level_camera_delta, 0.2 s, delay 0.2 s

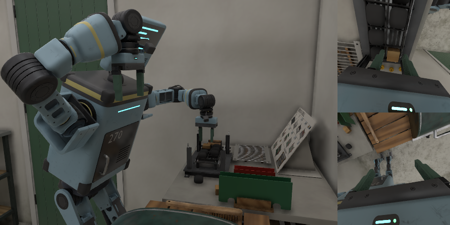R -118 90 824, 0 100 0, -41 0 -91, 110. L 195 405 1415, 1 100 2, -93 0 38, 49. Base. Camera 532, 0 18 98, 100 2 0

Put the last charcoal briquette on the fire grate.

R500500500 L484492441500534501500 B500500500
